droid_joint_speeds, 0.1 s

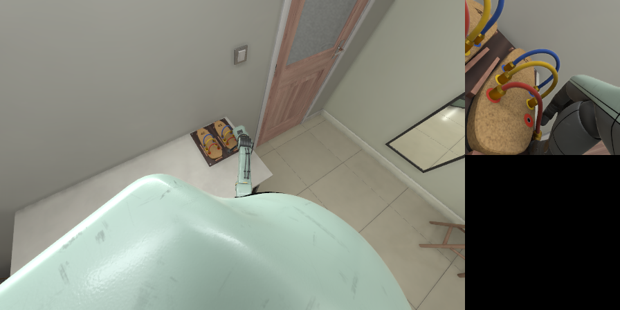R joints -39 15 74 8 -37 -30, 579 431 856, 36 5 -93, 47 86 23, 16, tips 19 32 149, 20 81 150, 8 52 89, -14 49 80. Torso joints 758. Base. Head 43 60. Camera 79 45 1721, 37 34 -87, 68 -74 0

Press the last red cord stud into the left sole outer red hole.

[0.00, -0.01, -0.01, 0.01, 0.01, -0.01, 0.86, 0.000, 0.000, 0.000, 0.000, 0.000, 0.000, 0.000, 0.000, 0.000, 0.000, 0.000, 0.000, 0.000, 0.000, 0.000, 0.00, 0.00, 0.00]
